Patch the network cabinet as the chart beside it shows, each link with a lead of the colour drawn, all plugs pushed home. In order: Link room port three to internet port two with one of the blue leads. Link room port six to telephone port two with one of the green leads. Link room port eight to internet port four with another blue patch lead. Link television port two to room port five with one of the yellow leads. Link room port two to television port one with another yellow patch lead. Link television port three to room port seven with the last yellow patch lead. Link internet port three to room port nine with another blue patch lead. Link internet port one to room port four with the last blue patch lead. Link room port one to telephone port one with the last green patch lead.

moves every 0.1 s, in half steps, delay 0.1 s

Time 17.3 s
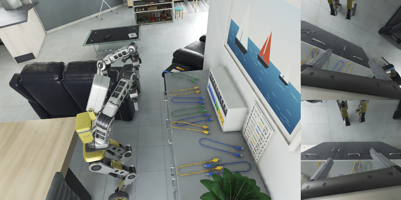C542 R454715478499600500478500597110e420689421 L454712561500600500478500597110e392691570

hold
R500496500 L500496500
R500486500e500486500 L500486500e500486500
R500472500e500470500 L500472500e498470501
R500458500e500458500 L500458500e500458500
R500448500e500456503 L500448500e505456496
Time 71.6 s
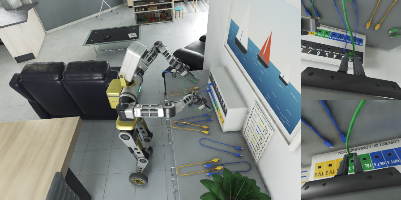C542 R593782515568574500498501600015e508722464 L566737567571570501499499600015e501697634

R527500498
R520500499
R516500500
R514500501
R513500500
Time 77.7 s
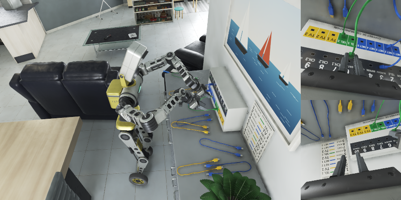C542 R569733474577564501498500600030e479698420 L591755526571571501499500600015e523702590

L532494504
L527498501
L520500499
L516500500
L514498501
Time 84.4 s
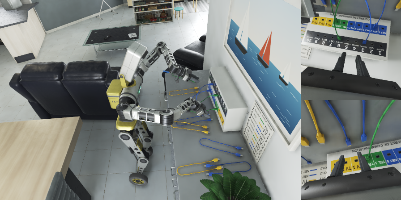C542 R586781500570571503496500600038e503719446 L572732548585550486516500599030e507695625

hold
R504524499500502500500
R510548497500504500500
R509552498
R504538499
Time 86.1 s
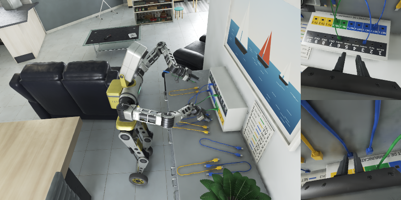C542 R587794500570571502498500600015e504728448 L572732548585550486516500599030e507695625

hold
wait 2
R497478500499500498500e499482496 L500500500500500500525
R492454499496500495500e497468490
R489428499495500494500e494452487
R489414499492498494500
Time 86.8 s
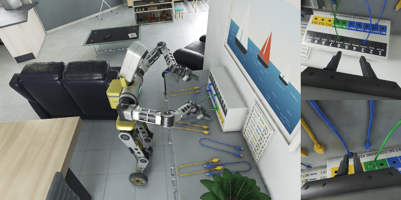C542 R586785500572569500497502600015e504722447 L572732548585550486516500599055e507695625

R487402497487498490500
R490396498480498485500e490436498
R492388496472498479500
R492382496464498475500
R493378495463500474500e488432520
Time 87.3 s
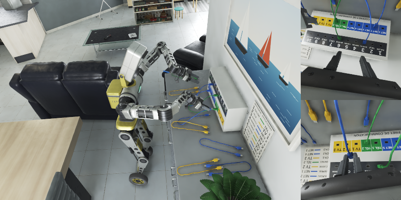C542 R583757499582556489497524597015e501706446 L572732548585550486516500599055e507695625

R495376497461500472500e486432524
R495378497460502473500e484436524
R493378495461504475500e482440528
R492378496463508474500e480440532
R490376498464510475500e478444533
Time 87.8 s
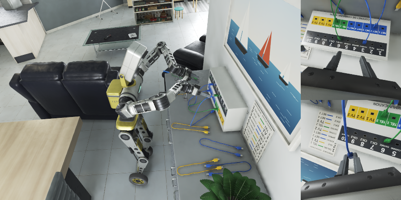C542 R581724498592528471509556583015e496688453 L572732548585550486516500599055e507695625

R489376496464512475500e477446535
R489378496462514477500e475450536
R488380495461516475500e476456540
R486380496463520474500e476460546 L500502500498500501500
R483380496464524475500e477464550 L499508493492494509500
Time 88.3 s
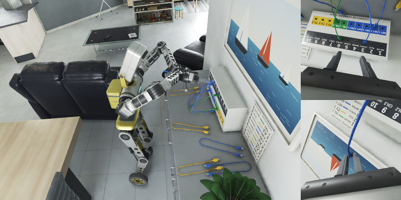C542 R578691496589494455534575556015e490676464 L572732548585551486516500599055e507695625

R482380497465528477500e479470553 L496516485484486521500
R481382495468530477500e482476554 L492524478477478532500
R479382497471532477500e483484555 L490530472472474539500
R479382497474534478500e487490557 L489532471470472543500
R477382498477536478500 L489532471469472544500
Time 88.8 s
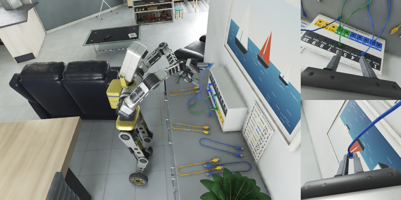C542 R573659495569462438561577520015e485670478 L570738542570571489493522597055e512695618

R477384498479536481500e510514549 L489532471469472541500
R479388499482536481500e522530542 L487532469469472541500
R482406497487532485500e527536540 L486528467470472543500
R486428499490526488500e523536538 L486528467470472543500
R492462499492514494500e513522523 L486528467469472541500
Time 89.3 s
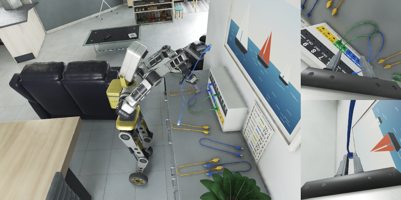C542 R568632495541444428573568489015e490677490 L567746534541589481456538582055e517699611

R499488498e507508505 L488528466469472541500
R502500499500500500500 L486526465469472541500
L488524463469472541500
R501502502 L489524465468472542500
L489524465468472542500
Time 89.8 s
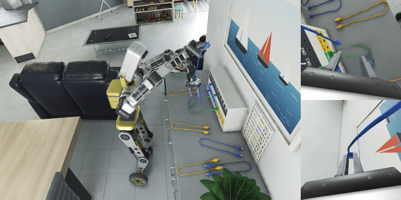C542 R567631495539443428573567486015e490678491 L563753524513591462423534555055e521708608

L488522466470472543500
L488520463470472543500
L491520464469472541500
L492520465471472540500e503540503
L493516472474476534500e501534504
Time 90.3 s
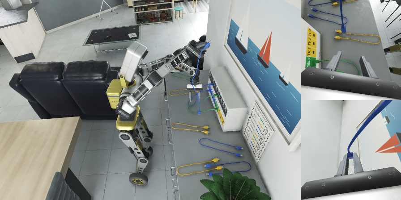C542 R567631495539443428573567486015e490678491 L561759515492578438404510525055e523719608

L494512477480482527500e500526503
L497506487489490515500
L499502496
hold
hold
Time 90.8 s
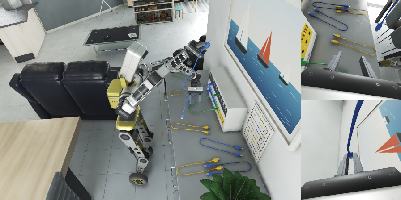C542 R567631495539443428573567486015e490678491 L560760512488571430401500516055e523723608

hold
hold
hold
hold
hold
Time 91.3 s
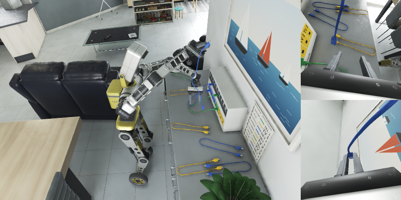C542 R567631495539443428573567486015e490678491 L560760512489571430401500516055e523723608

hold
hold
hold
hold
hold
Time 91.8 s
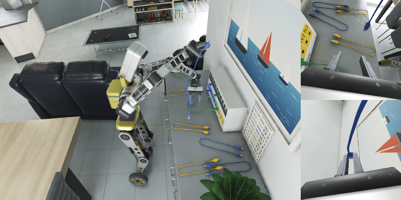C542 R567631495539443428573567486015e490678491 L560760512489571430401500516055e523723608

hold
hold
hold
hold
hold
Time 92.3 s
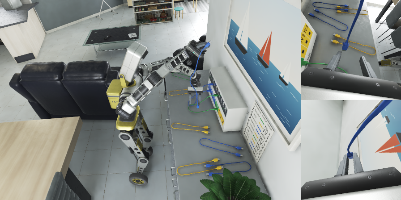C542 R567631495539443428573567486015e490678491 L560760512489571430401500516055e523723608

hold
hold
hold
hold
hold
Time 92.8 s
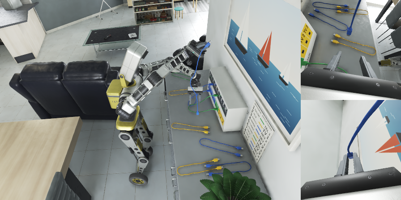C542 R567631495539443428573567486015e490678491 L560760512489571430401500516055e523723608

hold
hold
hold
hold
hold
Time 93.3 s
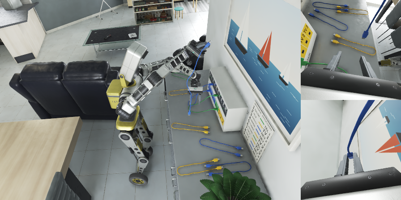C542 R567631495539443428573567486015e490678491 L560760512489571430401500516055e523723608

hold
hold
hold
hold
hold
